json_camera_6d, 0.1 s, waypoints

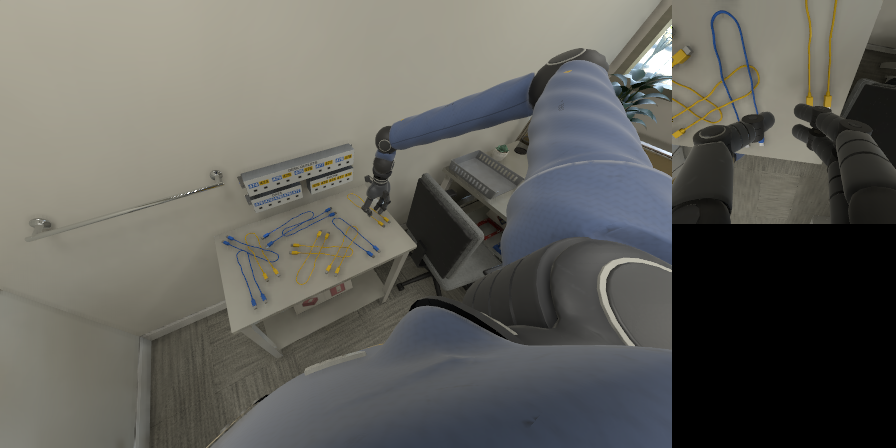R 179 -61 1046, 0 64 77, 85 -41 34, 24, tips 0 -24 177, 15 22 178, -15 22 178. Base. Head -27 51. Camera 914, 0 -63 -78
{"arm": {"position": [0.179, -0.061, 1.046], "rotation": [-0.530, -0.655, 0.539, 0.848, -0.409, 0.337], "gripper": 0.024, "thumb": [0.000, -0.024, 0.177], "index": [0.015, 0.022, 0.178], "middle": [-0.015, 0.022, 0.178]}, "base": [0.000, 0.000, 0.000], "head": [-0.470, 0.889]}

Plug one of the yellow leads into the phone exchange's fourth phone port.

{"arm": {"position": [0.213, -0.056, 1.083], "rotation": [-0.686, -0.569, 0.454, 0.728, -0.535, 0.428], "gripper": 0.024, "thumb": [0.000, -0.024, 0.176], "index": [0.015, 0.022, 0.178], "middle": [-0.015, 0.022, 0.178]}, "base": [0.000, 0.000, 0.001], "head": [-0.469, 0.889]}
